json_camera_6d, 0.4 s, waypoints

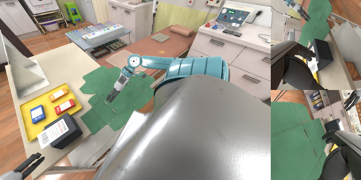R -106 11 620, -31 42 85, -54 66 -52, 96, tips 15 -36 106, 22 129 107, 4 130 108. L -362 284 318, -39 39 83, -44 72 -54, 96, tips 15 12 123, 21 -106 124, 4 -106 125. Base. Head -62 52. Camera 555, 0 -61 -79
{"right": {"position": [-0.106, 0.011, 0.620], "rotation": [0.787, 0.617, -0.024, -0.536, 0.663, -0.522], "gripper": 0.096, "thumb": [0.015, -0.036, 0.106], "index": [0.022, 0.129, 0.107], "middle": [0.004, 0.130, 0.108]}, "left": {"position": [-0.362, 0.284, 0.318], "rotation": [0.808, 0.579, 0.106, -0.442, 0.716, -0.540], "gripper": 0.096, "thumb": [0.015, 0.012, 0.123], "index": [0.021, -0.106, 0.124], "middle": [0.004, -0.106, 0.125]}, "base": [0.000, 0.000, 0.000], "head": [-1.085, 0.910]}

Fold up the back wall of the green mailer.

{"right": {"position": [-0.105, 0.012, 0.621], "rotation": [0.786, 0.618, -0.024, -0.536, 0.662, -0.524], "gripper": 0.096, "thumb": [0.015, -0.036, 0.106], "index": [0.022, 0.129, 0.107], "middle": [0.005, 0.130, 0.109]}, "left": {"position": [-0.360, 0.283, 0.318], "rotation": [0.810, 0.576, 0.107, -0.441, 0.719, -0.537], "gripper": 0.096, "thumb": [0.015, 0.012, 0.123], "index": [0.021, -0.106, 0.124], "middle": [0.004, -0.106, 0.125]}, "base": [-0.010, -0.112, -0.061], "head": [-1.085, 0.910]}
